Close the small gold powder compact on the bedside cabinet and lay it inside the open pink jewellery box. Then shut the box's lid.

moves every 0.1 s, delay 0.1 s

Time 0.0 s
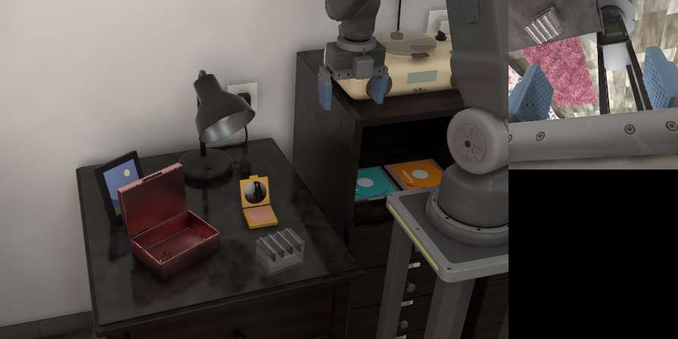C532 R544624509500600500597500526094

hold
R495505499
R486513499500502501500
R477524500500503502500
R470534501501504503500
R469541505501504504500
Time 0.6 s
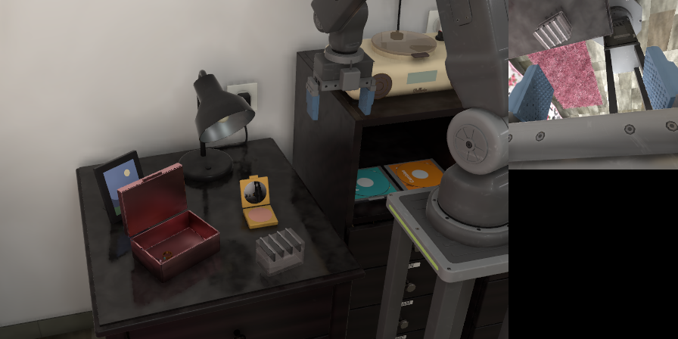C532 R535634509498600501598502522094

R470543510501504504500
R474545514501505504500
R478546518501505505500
R483546522501505505500
R487545526502505504500
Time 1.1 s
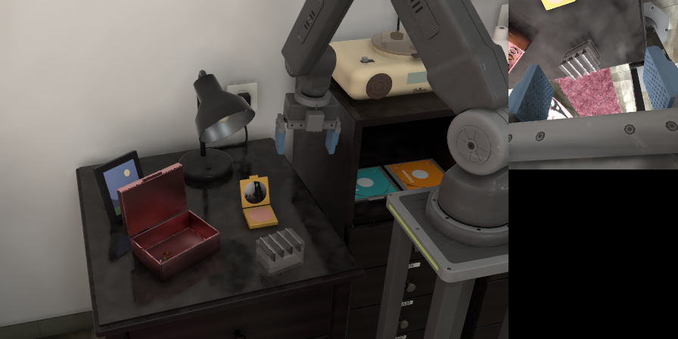C532 R522658517490599502599509513094

R490544528502505504500
R493542529501504504500
R495535525501504504500
R497526519
R498515511501501501500
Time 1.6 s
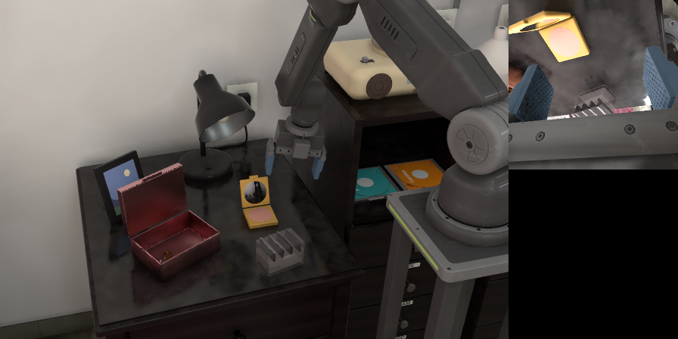C532 R518678530484599505599515506094

hold
hold
hold
hold
R498503510500503502500
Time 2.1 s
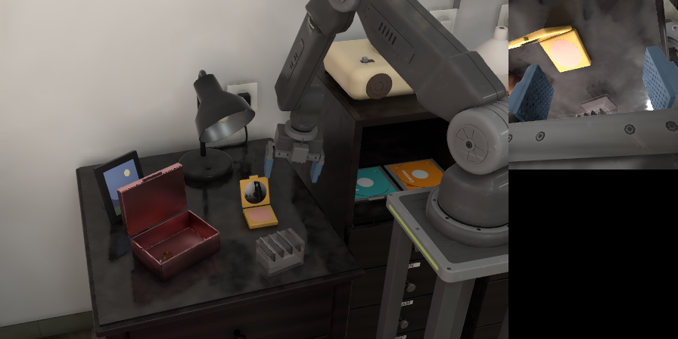C532 R518680532484599506599515506094

R495506521500506505500
R493509530500508506500
R491512532501509507500
R494519525501506505500
R497525513500503503500
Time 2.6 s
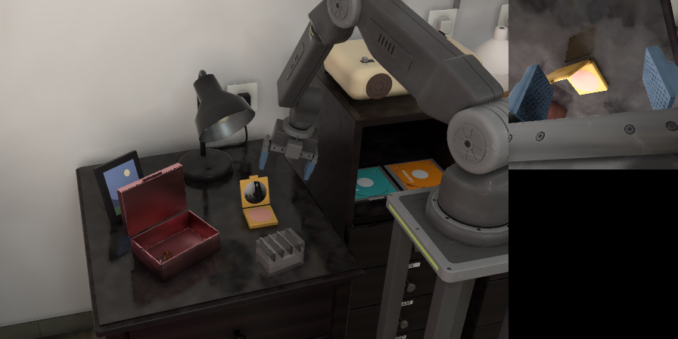C532 R515686545476597509597525494094

R499526504
R500521498
R502508492
R503497487
R504492485
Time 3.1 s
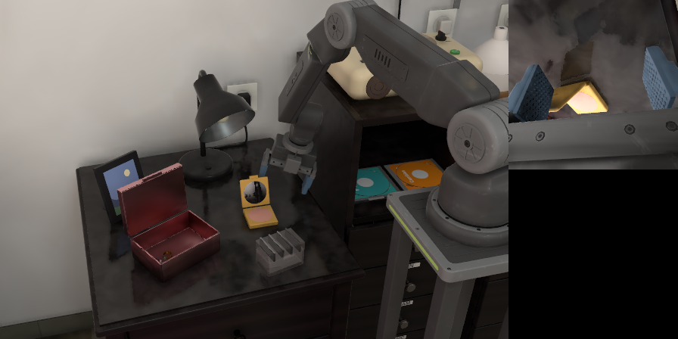C532 R515693543474596509596526493094

R504492484500499499500
R504493483500497497500
R505494481500494495500
R505498480500490492500
R505503479500487490500
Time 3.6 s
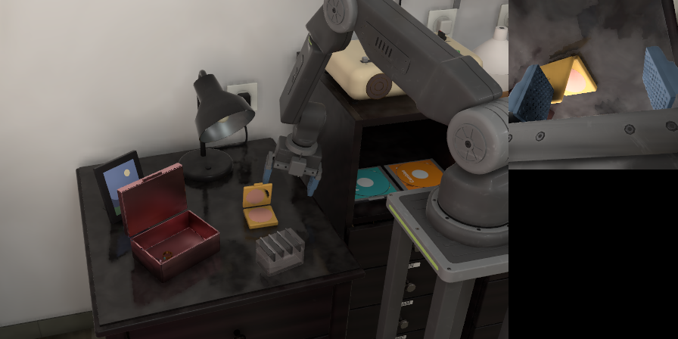C532 R518690534481598507598519502094

R504510481500486489500
R503516485501486489500
R502519490501489491500
R500519495501492493500
R499517498501495496500
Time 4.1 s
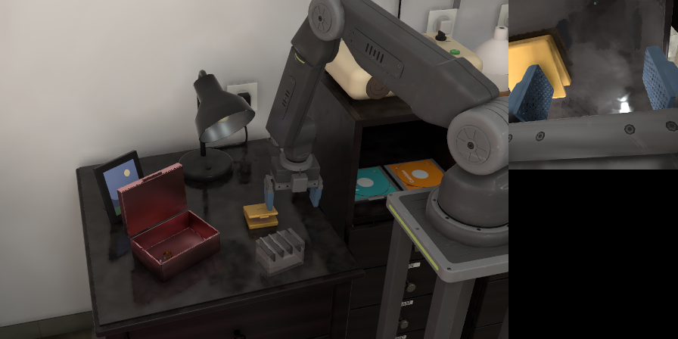C532 R519697527496600506598503522094

R500514500
R501513499
R501510499501500498492
R502502499
R501494499
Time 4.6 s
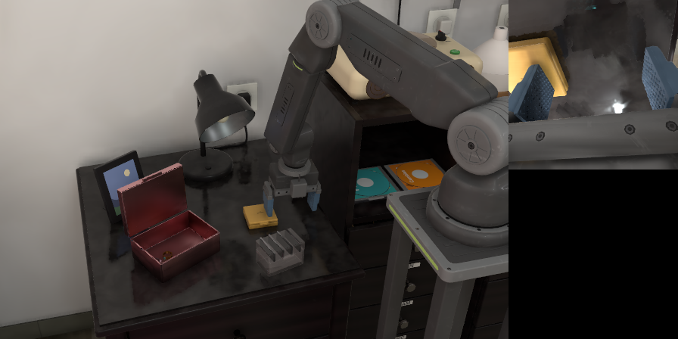C532 R519699527496600506597502526094

R498489499
R492488499
R484494496
R477499494
R474501492
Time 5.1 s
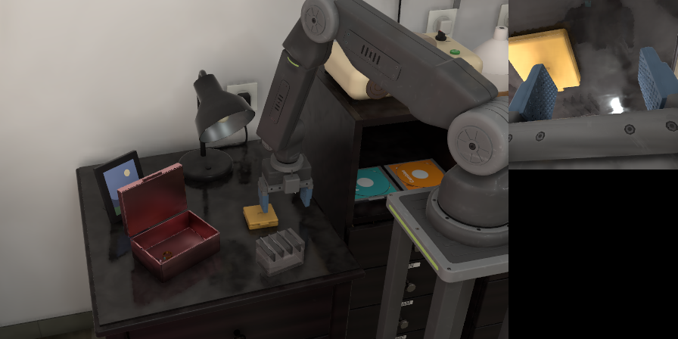C532 R512695525498600507597500526085

R474501493
R478501494
R483501495
R491501497
R496500499
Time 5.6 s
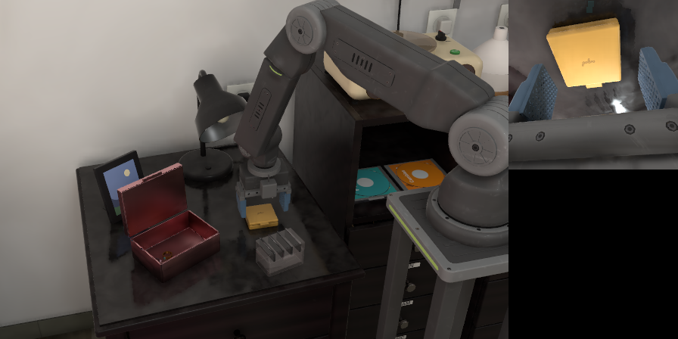C532 R503696522499600507597500526085

hold
R500500500
R500501500
R501506499500501500500
R501511499500501500493
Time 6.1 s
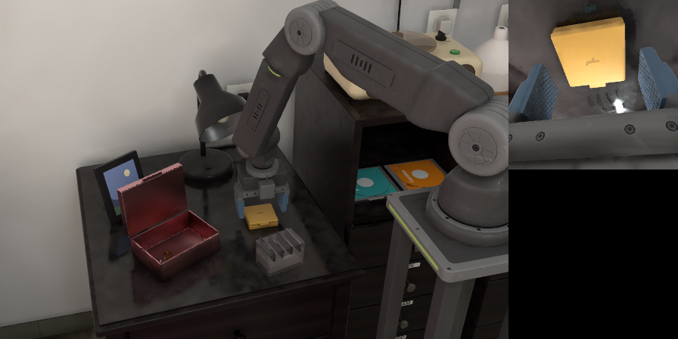C532 R502697521498600507597500525085

R500513499500501500500
R500513499
R500508499500501500500
hold
R500500500500500500493
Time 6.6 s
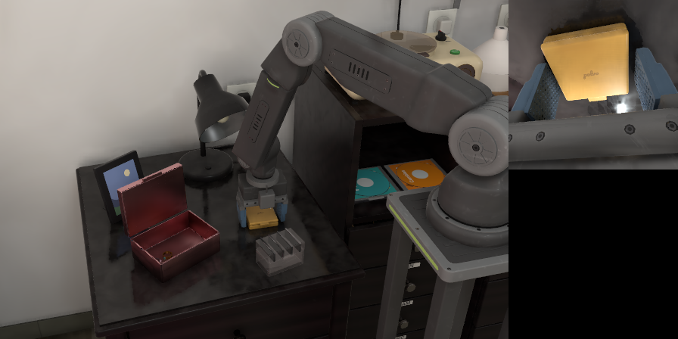C532 R502702521499600507597500524078

hold
R500500500500500500493
hold
R500499500500500500493
hold
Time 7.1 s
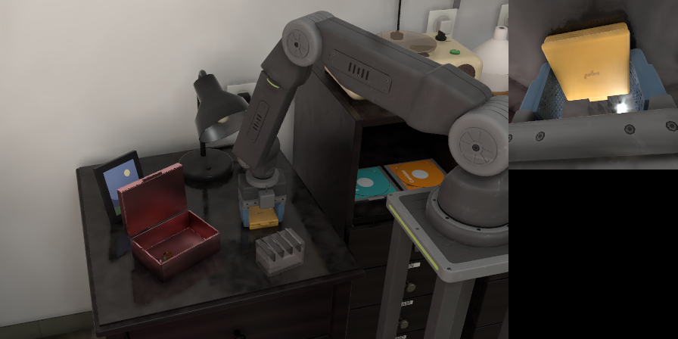C532 R502702521499600507597500524066

hold
R499491497
R499481493
R497470488500498500500
R494464485500497500500
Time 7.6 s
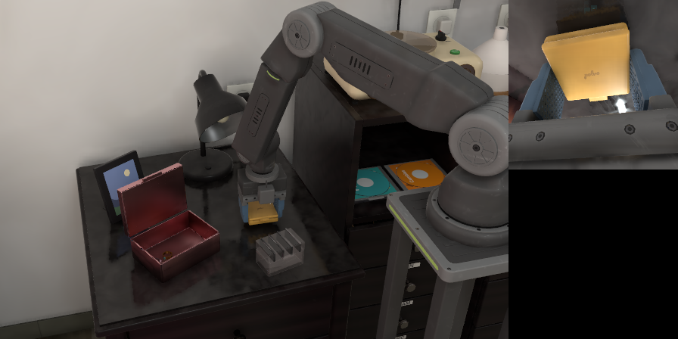C532 R502694518498600507597500525065

R484465481500494500500
R473473479499490500500
R462486478499486500500
R456496480500484500500
R454502480500484500500
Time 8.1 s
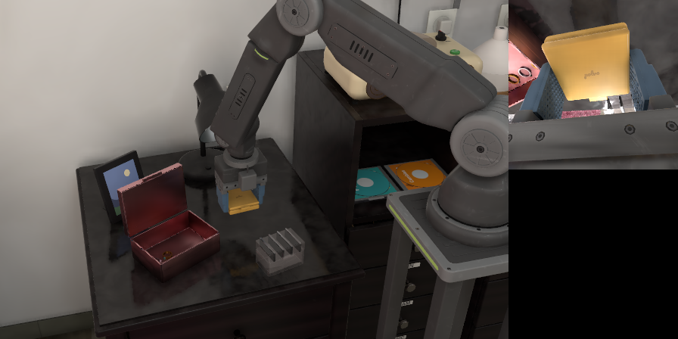C532 R486683507497600506590500543066

R453503481500484500500
R455504482500485501500
R458503483500486501500
R468502487500489500500
R478501491500492500500
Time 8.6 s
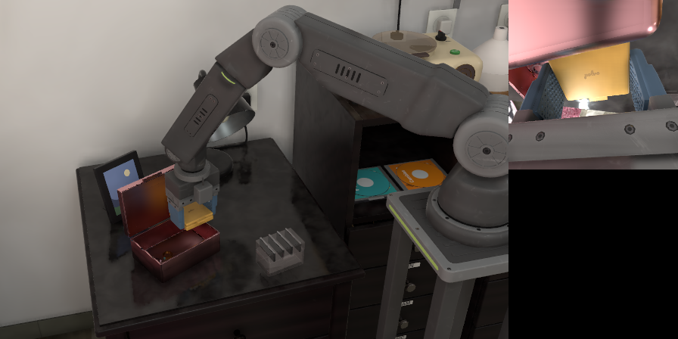C532 R465684499496600506577500564066

R489501496
hold
R500500500
hold
R500501500
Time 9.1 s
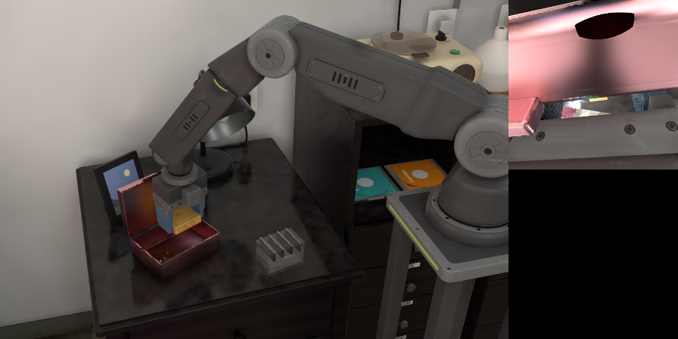C532 R461685497495600505573500568065

R499508501
R498517502
R499524501
R500526500
R501523501
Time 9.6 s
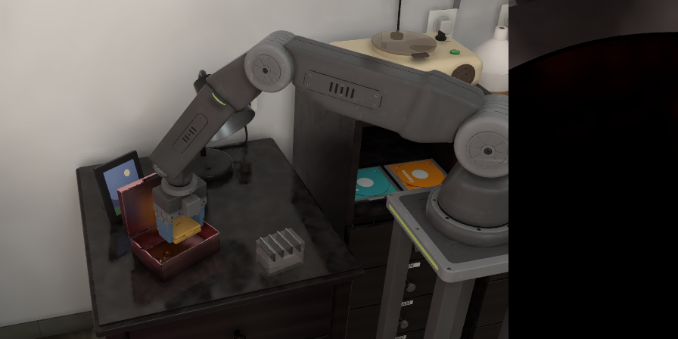C532 R461694497496600505574500568065

R502518502
R502513502
R501510501500500500510
R499505500500500500505
hold
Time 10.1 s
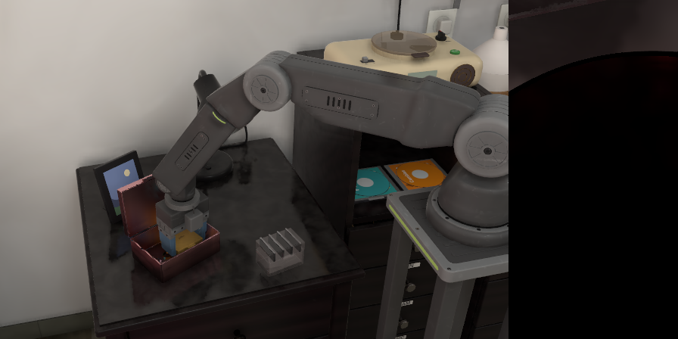C532 R461701498495600505574500568066

hold
hold
hold
hold
hold
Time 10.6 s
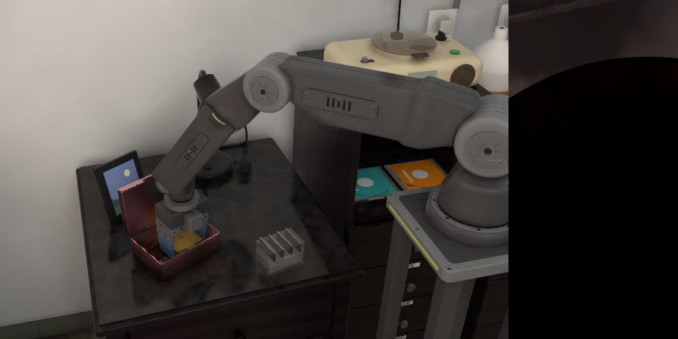C532 R461701498495600505573500568070

R500488499
R499475499
R497461500501500501500
R495453500503500503500
R491448501506500506500
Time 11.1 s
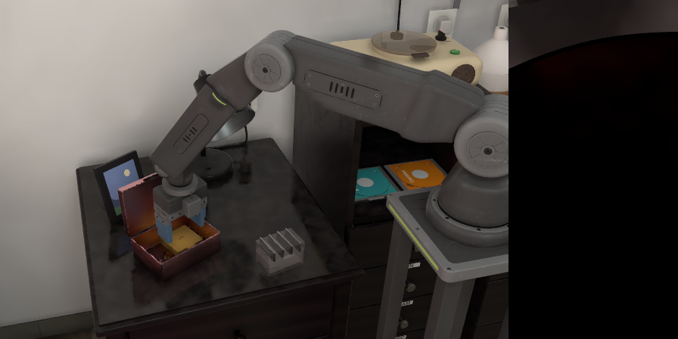C532 R460686498493599507574500568070

R487447502509500508500
R484446503511500509500
R482449506511500510500
R475462517508500508500
R468478528505500505500
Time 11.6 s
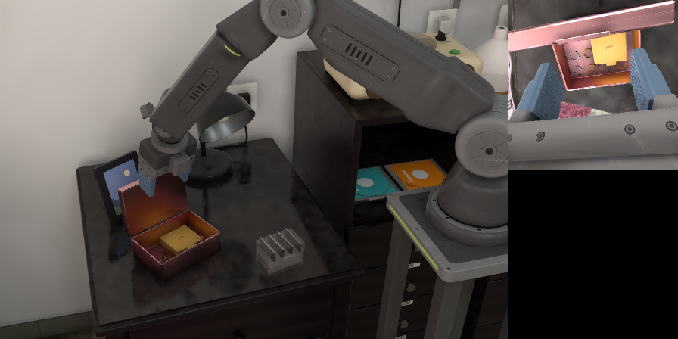C532 R450659501477594524573500568070

R467495534503500503500
R471507532502500502500
R481519522
R490526510
R498525501
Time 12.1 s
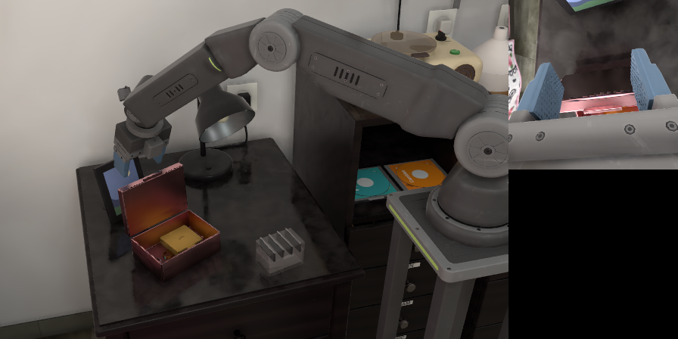C532 R438664514475593527574500568070

R504519496
R510508489
R515497484
R518493480499500499500
R520495478497500497500
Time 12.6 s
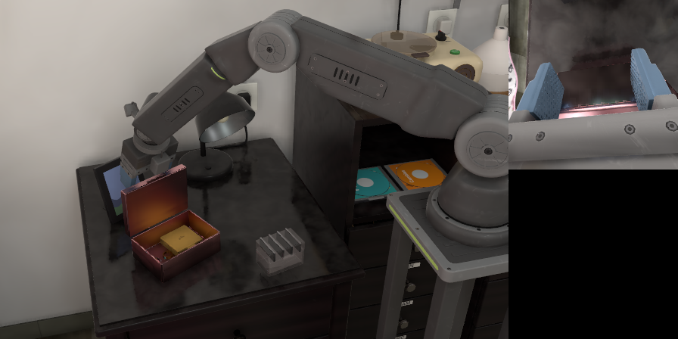C532 R443667508475593527573500568071

R523498475496500496500
R526503472496500496500
R526513472495500496500
R523521475495500495500
R519527479495500495500
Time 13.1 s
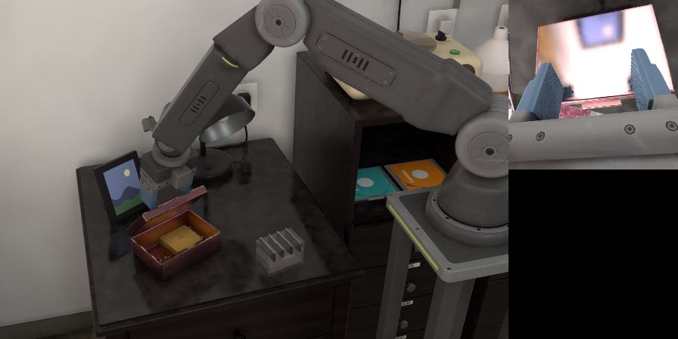C532 R455670496481596520573500568070

R516530483495500495500
R511527488496500496500
R506522493497500498500
R503517496498500499500
R502514498
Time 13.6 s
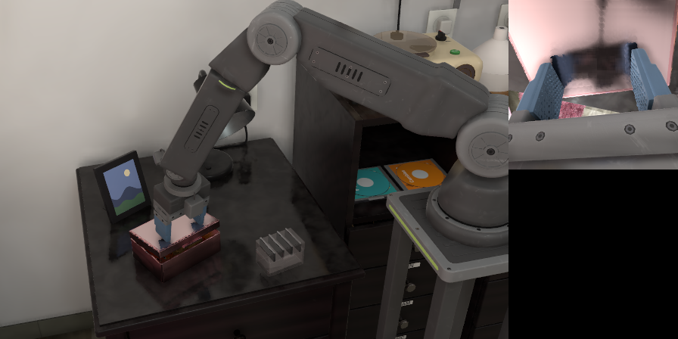C532 R461684489488598513573500568070

R501507499
hold
hold
R501496500
R502487499500500500507
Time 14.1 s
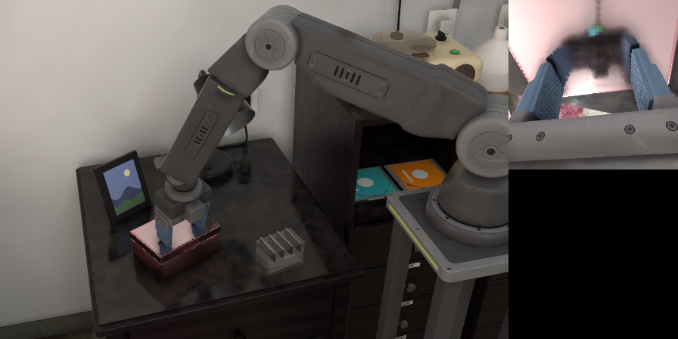C532 R462685488488599513573500568070

R504473496
R507465491500500500519
R511464487
R513468485500500500519
R511475488
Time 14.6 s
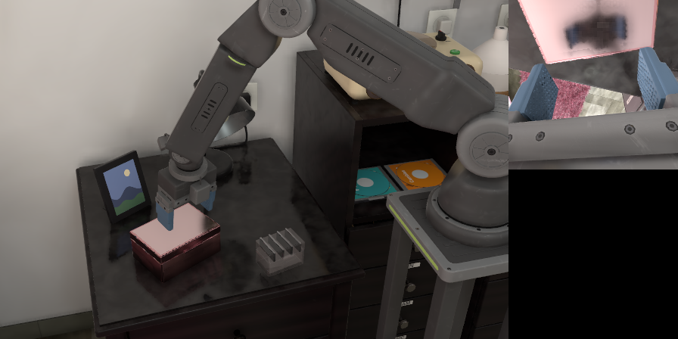C532 R466669483488598513574500568092

R508483492
R504492496
R501497498
hold
hold
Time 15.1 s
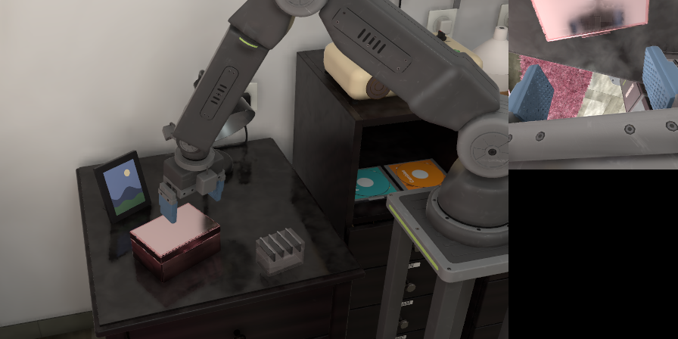C532 R469664481488598513573500568094

hold
hold
hold
hold
hold
